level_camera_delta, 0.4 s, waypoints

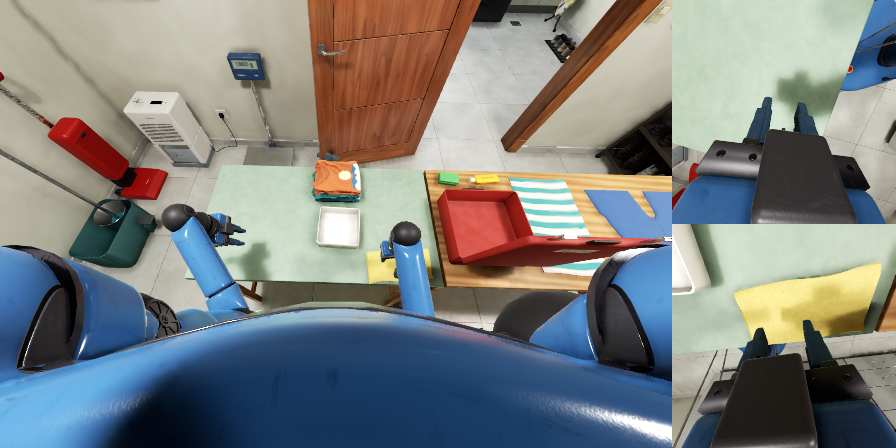R 204 779 262, 6 100 5, 100 -6 7, 52. L -331 723 315, 32 93 17, 3 17 -99, 34. Base. Head 0 63. Camera 1692, 0 89 45, 100 0 0

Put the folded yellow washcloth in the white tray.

R504501500500500501500 L504498500500500501500 B500498500 E500500
